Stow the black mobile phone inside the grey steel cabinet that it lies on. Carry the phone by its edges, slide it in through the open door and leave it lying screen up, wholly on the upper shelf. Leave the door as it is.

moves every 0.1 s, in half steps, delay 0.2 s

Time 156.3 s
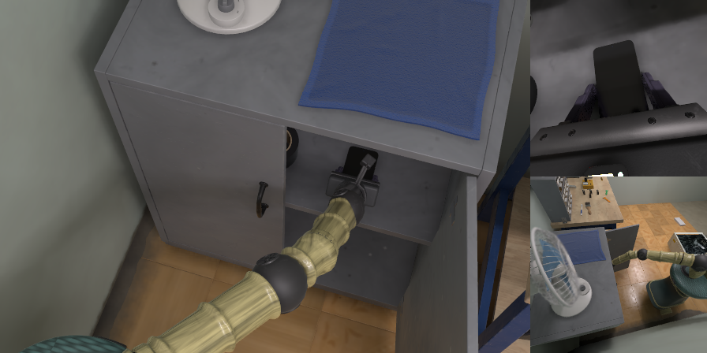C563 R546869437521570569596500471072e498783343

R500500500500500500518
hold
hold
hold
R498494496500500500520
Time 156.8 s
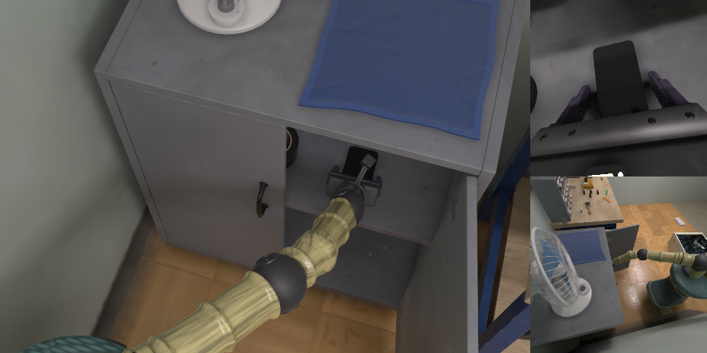C563 R546869437521570569596500471090e498783343

R497480488
R493468472
R486462453
R481460437
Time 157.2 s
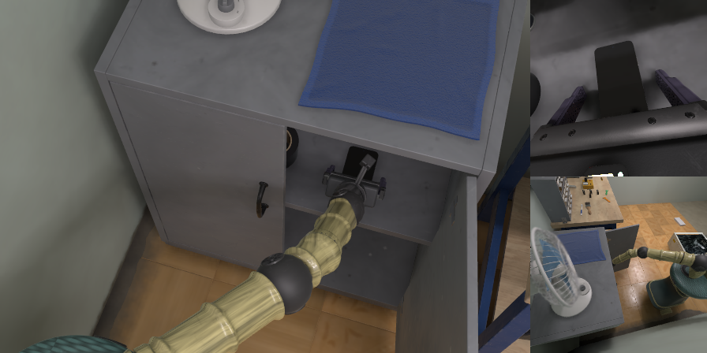C563 R545866436521570569596500471110e500780341

R476464423
R471470408
R469474402
R469474402
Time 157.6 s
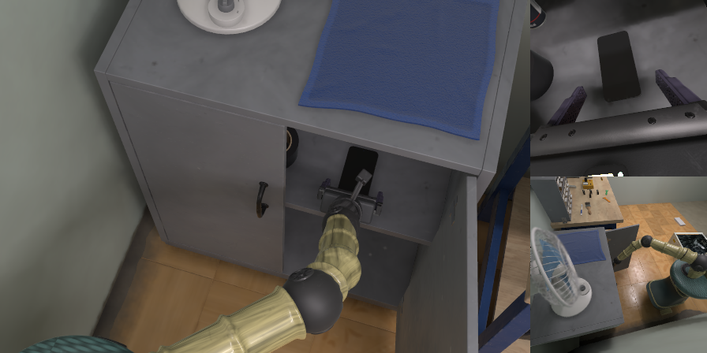C563 R540857418521570569596500471110e513760324

R474480421
R483488447
R491494472
hold
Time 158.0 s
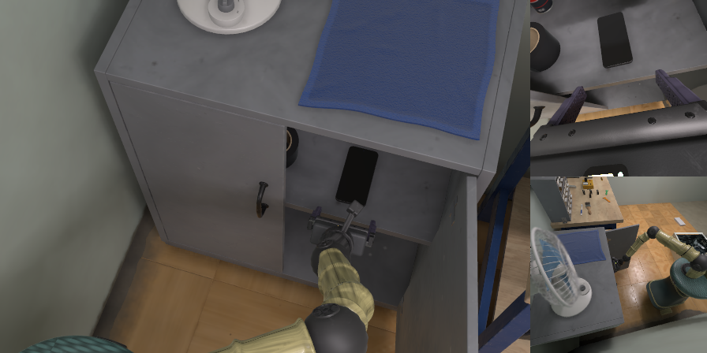C563 R535853401521569569596500471110e519752310

R500500498
hold
hold
hold
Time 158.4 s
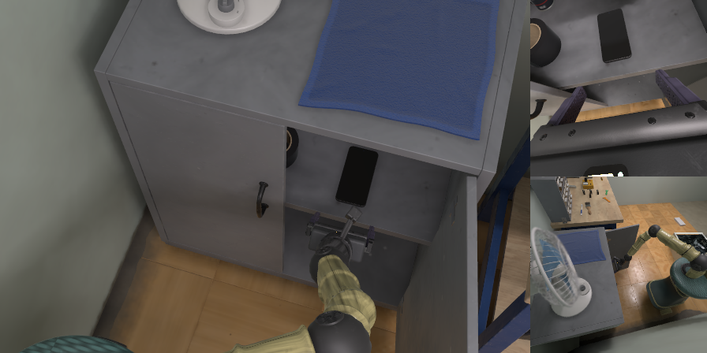C563 R534852400521570569596500471110e519751308

hold
R500502500
hold
hold
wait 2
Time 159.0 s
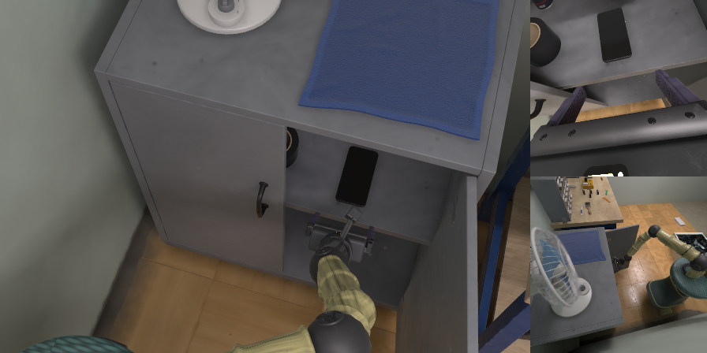C563 R534853400520570569596500471110e519752308

hold
hold
hold
hold
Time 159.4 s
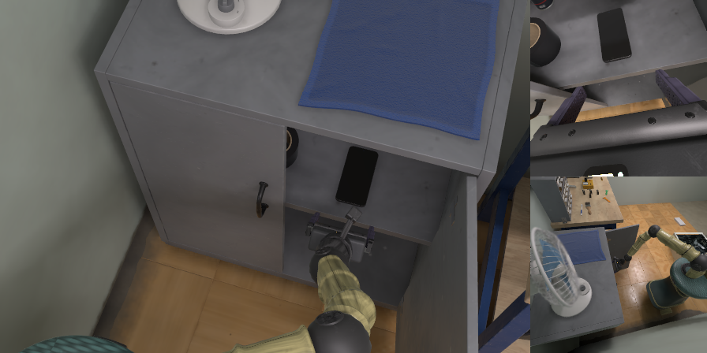C563 R534853400520570569596500471110e519752308

hold
hold
hold
hold
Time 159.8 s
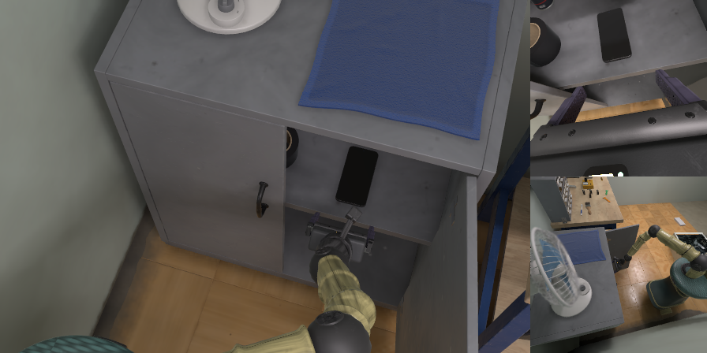C563 R534853400520570569596500471110e519752308

done
